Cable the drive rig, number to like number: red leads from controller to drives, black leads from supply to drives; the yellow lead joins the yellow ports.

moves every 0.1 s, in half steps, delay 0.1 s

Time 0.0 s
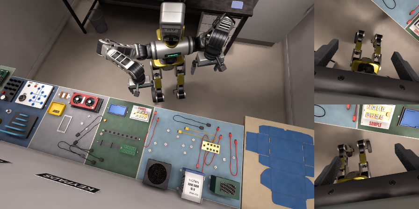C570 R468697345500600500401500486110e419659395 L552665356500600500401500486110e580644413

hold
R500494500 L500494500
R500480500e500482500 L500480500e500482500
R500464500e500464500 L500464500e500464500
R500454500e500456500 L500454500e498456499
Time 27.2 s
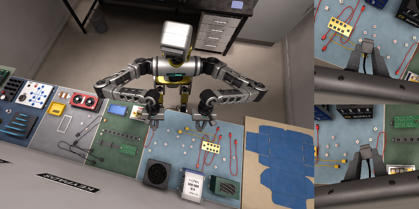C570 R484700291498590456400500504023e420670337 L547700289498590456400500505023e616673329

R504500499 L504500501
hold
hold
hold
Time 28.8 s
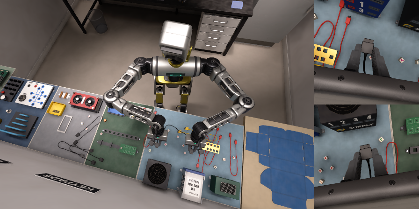C570 R488732269491590457402499518023e428682327 L541738260492590457402500518023e608691319

R509562455500506500500 L488574442499506502500
R506556458500506500500 L489568447499506502500
R502544463 L490554455
R498532470498502499500 L492536464498502499500
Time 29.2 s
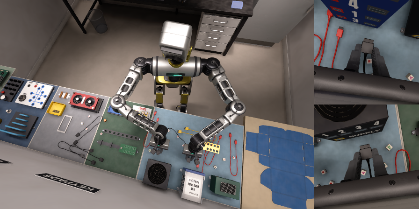C570 R489745259489590457403500523023e435690323 L538754248490590458403500523023e601700316

R497522476 L493522473500502500500
R497518480 L496516478
R496510484 L496510484
R498506491 L498506491
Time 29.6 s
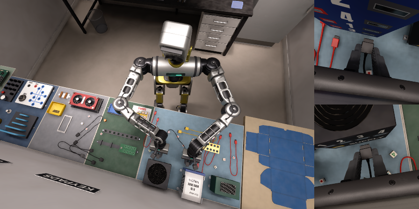C570 R489750253489590457403500524023e438693321 L537759242489590458403500524023e596704314

R501502496 L499502496
hold
R500500500
hold
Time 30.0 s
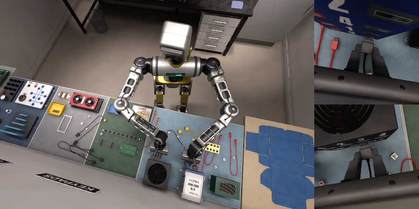C570 R489750253489589457403500524023e438694321 L536760241489590458403500524023e594704314

hold
R499498498 L500500500
L499502498
R499496496 Le498492499
R500496494502500499500 L499502498
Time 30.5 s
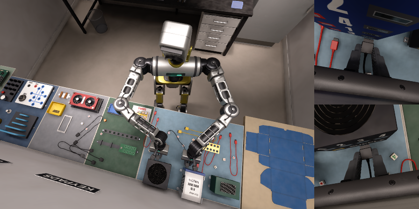C570 R488750252489589457403500524023e438694321 L536760241489590458403500524023e594704314

R500496492 L500500494
R499500489500500500500 L498500491498500499500
R496502486498500501500 L498500487496500501500
R494500479494500500500 L495500480
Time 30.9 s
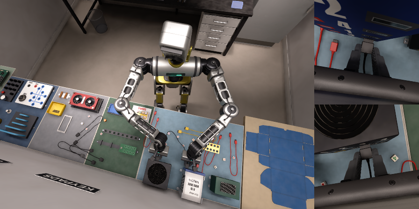C570 R488749251490590458403500524023e439694321 L536760240490590457403500524023e593704313

R493500475494502500500 L493500473493500502500
R492500471493502502500e509494496 L493500469
R492500471 L493500469
hold
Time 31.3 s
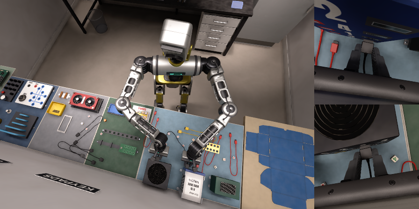C570 R488749250489590458403499524023e441694320 L536760239490590457403501524023e591704313

L491502472491500504500
hold
hold
R491500468 L493500475
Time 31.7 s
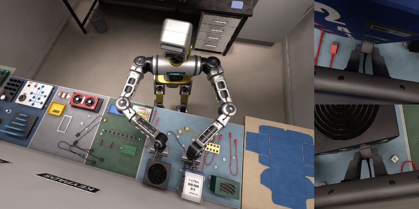C570 R488749250489590458403499524023e441694320 L536760238490589456403501523023e591704313

hold
hold
R491500472492500500500 L493500475
R492500471489500501500 L491500472
